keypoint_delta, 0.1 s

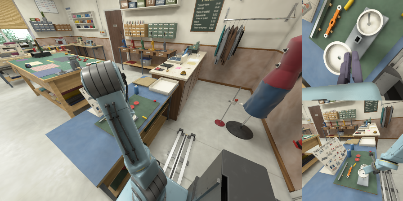R -199 565 534, -28 80 53, 96 17 24, 5. Base. Head -59 36. Camera 692, 0 59 81, 100 0 0

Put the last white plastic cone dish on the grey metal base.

R500506499504501501496499499
